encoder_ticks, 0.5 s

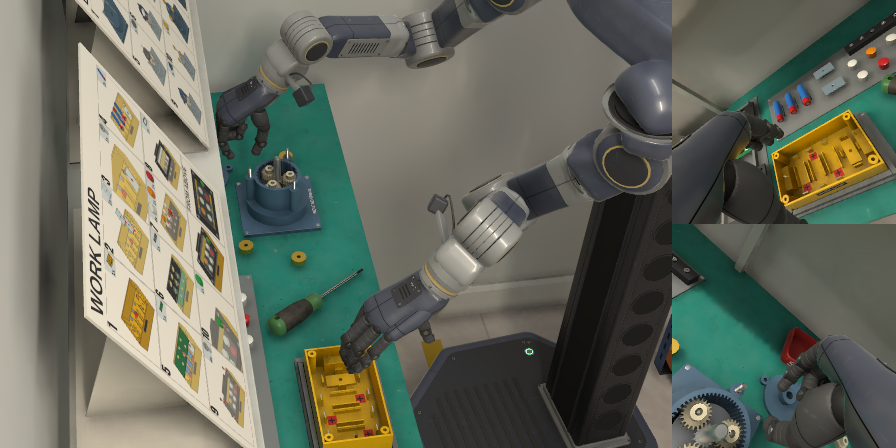R joints 61 41 -70 101 28 -76 21, 525 -262 884, 0 0 -100, 100 -1 0, 17, tips 15 23 125, 15 67 126, 6 43 74, -10 40 66, -22 39 59. L joints -49 39 76 125 -18 -100 -44, 426 247 939, 0 0 -100, -100 0 0, 96, tips 15 12 123, 21 -106 124, 4 -106 125, -13 -107 122, -28 -104 102. Torso joints 581. Base. Camera 794 1168 2146, -21 -68 -70, -96 27 3
2741,2513,1248,3195,2363,1182,2286,17,15,23,125,15,67,126,6,43,74,-10,40,66,-22,39,59,1488,2495,2918,3469,1846,911,1550,96,15,12,123,21,-106,124,4,-106,125,-13,-107,122,-28,-104,102,581,0,0,2048

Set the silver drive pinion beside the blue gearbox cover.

2728,2508,1249,3308,2345,1075,2347,1,16,38,122,17,54,122,6,43,72,-10,40,64,-21,39,57,1488,2495,2918,3469,1846,912,1550,96,15,12,123,21,-106,124,4,-106,125,-13,-107,122,-28,-104,102,581,0,0,2048
